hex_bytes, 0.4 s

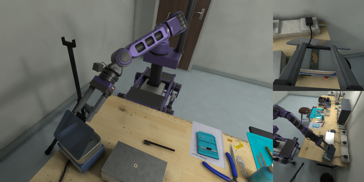R -152 375 342, -47 58 -67, -81 2 59, 50. Camera 572, 5 61 79, 100 -8 0

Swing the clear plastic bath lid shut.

58681084C8035D380C669
